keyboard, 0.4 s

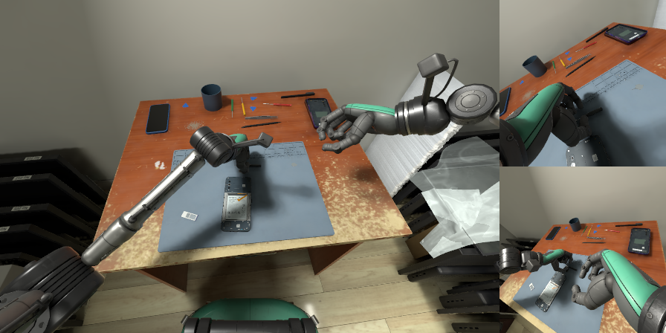R 155 323 307, -73 63 -27, -21 17 96, 8, tips 21 26 118, 21 54 111, 6 44 81, -9 34 66, -20 35 60. L -7 478 375, 26 97 0, -2 1 -100, 6, tips 18 -31 106, 18 -62 108, 6 -43 74, -10 -41 66, -21 -39 60. Base. Head 0 44. Camera 1258, 0 80 60, 100 0 0

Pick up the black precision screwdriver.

R> z2 thumb 0 -2 2 index 1 -3 0 middle 0 0 2 little 0 0 1 L> a1 f12 s2
